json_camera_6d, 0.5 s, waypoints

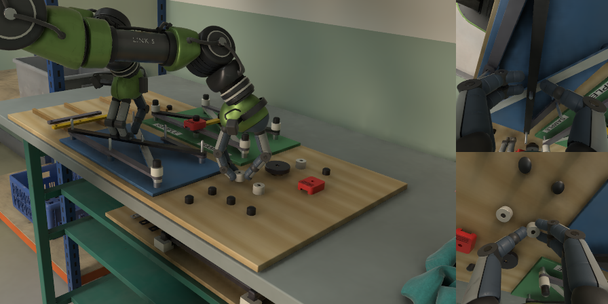R 25 37 968, -4 93 37, -97 -12 19, 11, tips 0 -15 145, 12 14 146, -12 13 146. L -212 -34 1087, -4 94 35, 34 -31 89, 22, tips 0 20 129, 12 -19 131, -12 -19 131. Base. Camera 429, 4 -93 -37
{"right": {"position": [0.025, 0.037, 0.968], "rotation": [-0.220, 0.355, -0.909, -0.975, -0.122, 0.188], "gripper": 0.011, "thumb": [0.000, -0.015, 0.145], "index": [0.012, 0.014, 0.146], "middle": [-0.012, 0.013, 0.146]}, "left": {"position": [-0.212, -0.034, 1.087], "rotation": [-0.938, -0.155, 0.309, 0.343, -0.311, 0.886], "gripper": 0.022, "thumb": [0.000, 0.020, 0.129], "index": [0.012, -0.019, 0.131], "middle": [-0.012, -0.019, 0.131]}, "base": [0.000, 0.000, 0.000]}

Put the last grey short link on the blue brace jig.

{"right": {"position": [-0.011, -0.034, 0.982], "rotation": [-0.123, 0.363, -0.924, -0.990, -0.105, 0.091], "gripper": 0.000, "thumb": [0.000, -0.005, 0.141], "index": [0.012, 0.004, 0.143], "middle": [-0.012, 0.004, 0.143]}, "left": {"position": [-0.271, -0.069, 1.153], "rotation": [-0.997, -0.006, -0.075, -0.068, -0.359, 0.931], "gripper": 0.022, "thumb": [0.000, 0.020, 0.129], "index": [0.012, -0.019, 0.131], "middle": [-0.012, -0.018, 0.131]}, "base": [0.000, 0.000, 0.000]}
